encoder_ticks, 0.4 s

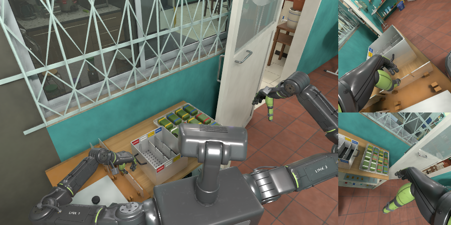R joints 23 104 20 112 105 -90 26, 344 -401 450, 0 0 -100, 100 0 0, 96, tips 15 -12 123, 21 106 124, 4 106 125, -13 107 122, -28 104 102. L joints 60 62 -68 106 97 -51 -34, 455 193 121, 4 -8 -100, -39 92 -9, 18, tips 15 -30 124, 24 -63 125, 6 -63 125, -10 -41 66, -22 -39 60. Torso joints 336. Base. Camera -328 207 1089, 75 -21 -62, -28 -96 -1
2306,3232,2277,3317,3239,1024,2341,96,15,-12,123,21,106,124,4,106,125,-13,107,122,-28,104,102,2730,2751,1272,3252,3151,1463,1664,18,15,-30,124,24,-63,125,6,-63,125,-10,-41,66,-22,-39,60,336,0,0,2048

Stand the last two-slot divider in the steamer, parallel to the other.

2306,3232,2277,3317,3239,1024,2341,96,15,-12,123,21,106,124,4,106,125,-13,107,122,-28,104,102,2715,2748,1266,3245,3138,1477,1655,18,15,-30,124,24,-63,125,6,-63,125,-10,-41,65,-21,-39,59,336,0,0,2048
